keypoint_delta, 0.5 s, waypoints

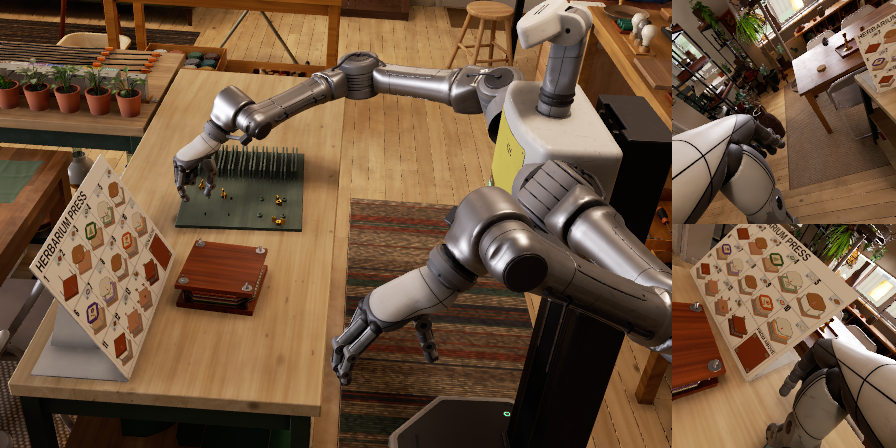R -282 977 1567, 0 100 0, -89 0 -46, 23, tips 14 20 134, 16 72 136, 7 47 80, -11 43 71. L 104 699 743, 0 100 1, 97 0 26, 104, tips 9 10 133, 25 -112 135, 6 -113 135, -11 -113 131. Base. Camera 1107, 3 55 83, 100 -6 0

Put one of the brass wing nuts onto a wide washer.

R490520643490501486511501514t501508500i501490499m500500500r500500499 L500500500499501498499500500 B500500500
